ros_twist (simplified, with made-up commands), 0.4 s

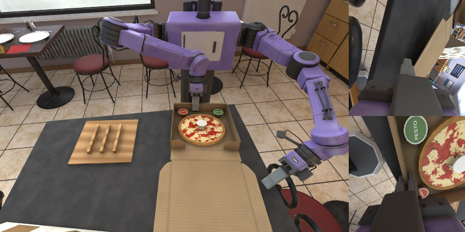R 371 -21 879, 28 1 -96, 96 4 28, 14. L 729 202 899, 33 -65 -68, 31 -61 73, 0. Base. Camera 988 -57 1455, -69 -7 -72, -8 100 -3

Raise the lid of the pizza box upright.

right_twist: {linear: {x: 0.004, y: 0.000, z: 0.000}, angular: {x: 0.00, y: 0.07, z: 0.00}}
right_gripper: {position: 0.000}
left_twist: {linear: {x: 0.008, y: -0.095, z: -0.028}, angular: {x: -0.03, y: 0.00, z: 0.00}}
left_gripper: {position: 0.000}
cmd_vel: {linear: {x: 0.000, y: 0.000}, angular: {z: 0.000}}
